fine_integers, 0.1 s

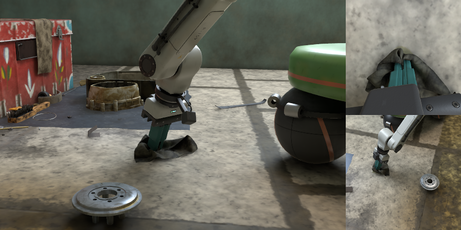R 356 -462 19, 3 -36 -93, -100 -7 0, 4. Camera 902 277 326, -61 -75 -25, -78 63 1
35588,-46203,1927,21014,-19526,3901,370

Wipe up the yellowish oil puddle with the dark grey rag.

33867,-46598,1999,20991,-19545,3860,119
